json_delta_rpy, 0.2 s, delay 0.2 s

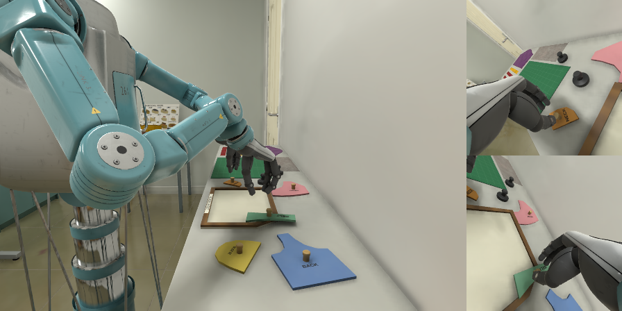R 452 -122 86, 0 -3 -100, 94 34 -1, 24, tips 15 27 124, 21 66 125, 4 66 125. L 421 174 62, 0 0 -100, -48 -88 0, 24, tips 15 -28 124, 21 -66 126, 4 -66 125. Base. Camera 308 -752 319, 12 97 -22, 99 -13 -1

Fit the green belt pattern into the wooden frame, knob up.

{"right": {"position": {"x": 6.6, "y": -4.5, "z": 0.1}, "rotation": {"roll": 0.4, "pitch": 0.5, "yaw": -8.0}}, "left": {"grip": 0.25}}
